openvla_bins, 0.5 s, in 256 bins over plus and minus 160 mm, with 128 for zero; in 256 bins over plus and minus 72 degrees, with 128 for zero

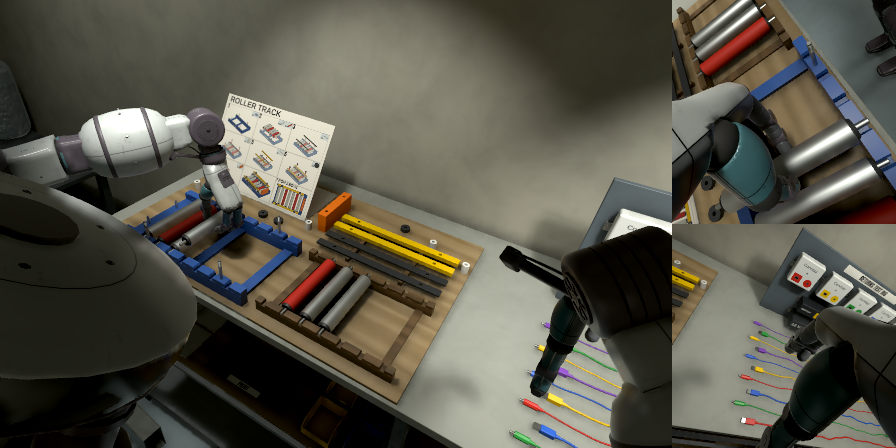R 313 177 595, -6 81 59, 72 -38 59, 119, tips 21 -14 152, 30 130 154, 6 130 155. L -319 -9 1139, -39 60 70, -75 -64 13, 28, tips 22 -34 153, 30 -82 154, 5 -82 154. Base. Camera 795, 6 -81 -59

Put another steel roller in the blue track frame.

128 128 128 128 128 128 255 128 128 128 128 128 128 128 128 128 127 138 135 128 128 128 28 128 128 128 128 128 128 128 128 128 128 128 128
